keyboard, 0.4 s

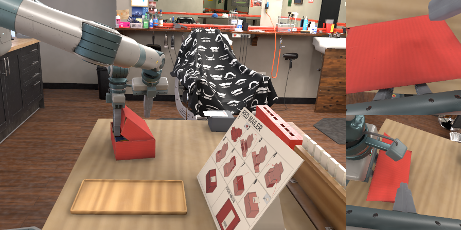R -89 424 1322, -10 90 42, 97 -1 24, 0. L -217 514 1355, -5 100 -1, 25 0 -97, 44. Base. Camera 594, 1 31 95, 100 -3 0

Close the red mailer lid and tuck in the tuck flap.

R> a31 f20 s14 k1 L> f1 i3 l9
